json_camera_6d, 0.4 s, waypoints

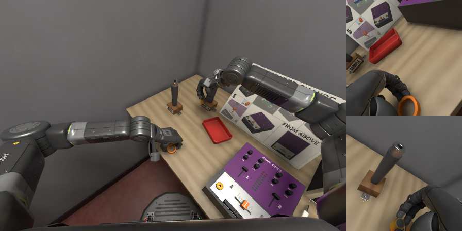R 147 -87 612, 0 64 77, -46 -68 57, 14, tips 15 30 124, 24 60 125, 6 56 125, -10 43 56, -22 42 51. L -8 153 586, 0 65 76, -93 28 -24, 39, tips 15 -19 124, 24 -72 125, 7 -72 125, -10 -40 62, -21 -40 56. Base. Head -2 49. Camera 565, 0 -64 -76
{"right": {"position": [0.147, -0.087, 0.612], "rotation": [-0.888, 0.355, -0.293, -0.460, -0.682, 0.568], "gripper": 0.014, "thumb": [0.015, 0.030, 0.124], "index": [0.024, 0.060, 0.125], "middle": [0.006, 0.056, 0.125], "ring": [-0.010, 0.043, 0.056], "little": [-0.022, 0.042, 0.051]}, "left": {"position": [-0.008, 0.153, 0.586], "rotation": [0.367, 0.710, -0.601, -0.930, 0.281, -0.236], "gripper": 0.039, "thumb": [0.015, -0.019, 0.124], "index": [0.024, -0.072, 0.125], "middle": [0.007, -0.072, 0.125], "ring": [-0.010, -0.040, 0.062], "little": [-0.021, -0.040, 0.056]}, "base": [0.000, 0.000, 0.000], "head": [-0.033, 0.854]}

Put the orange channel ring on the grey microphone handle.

{"right": {"position": [0.148, -0.087, 0.612], "rotation": [-0.888, 0.355, -0.293, -0.460, -0.683, 0.567], "gripper": 0.000, "thumb": [0.017, 0.043, 0.121], "index": [0.022, 0.049, 0.121], "middle": [0.006, 0.054, 0.124], "ring": [-0.010, 0.043, 0.055], "little": [-0.021, 0.042, 0.051]}, "left": {"position": [-0.007, 0.102, 0.547], "rotation": [0.424, 0.694, -0.582, -0.905, 0.326, -0.272], "gripper": 0.024, "thumb": [0.016, -0.029, 0.123], "index": [0.024, -0.069, 0.125], "middle": [0.006, -0.068, 0.124], "ring": [-0.010, -0.040, 0.058], "little": [-0.020, -0.041, 0.054]}, "base": [0.000, 0.000, 0.000], "head": [-0.036, 0.853]}
